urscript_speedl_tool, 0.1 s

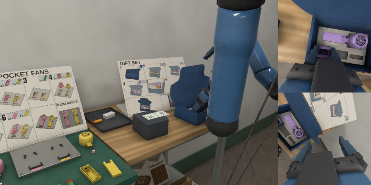R 386 215 1184, -50 77 40, -23 -56 80, 94. L 289 418 1007, -35 86 36, 80 7 60, 45. Base. Camera 468, 1 31 95, 100 -2 0

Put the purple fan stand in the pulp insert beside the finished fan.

speedl(in_tool([0.000, 0.000, 0.000, 0.00, 0.00, 0.00]), a=5) # right
rq_move(0) # right
speedl(in_tool([0.000, 0.000, 0.016, -0.16, 0.20, -0.11]), a=5) # left
rq_move(149) # left
set_base([0.000, 0.000, 0.00])
